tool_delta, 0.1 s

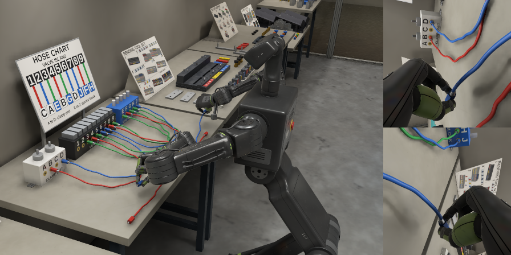R 107 887 2069, 14 73 67, -95 -9 30, 2, tips 14 34 124, 16 58 126, 7 45 62, -10 42 56, -22 42 50. L -145 898 1409, -36 73 -58, 89 8 -44, 2, tips 12 -34 124, 16 -58 126, 7 -45 63, -10 -42 56, -22 -42 51. Base. Camera 1804, 2 43 90, 100 -5 0

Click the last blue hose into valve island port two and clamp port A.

R517513452492499491498t504510497i501489497m500500500r500501500l500499500 L464490493509499508498t504488497i502512496m500500500r500499499l501501500 B500500500
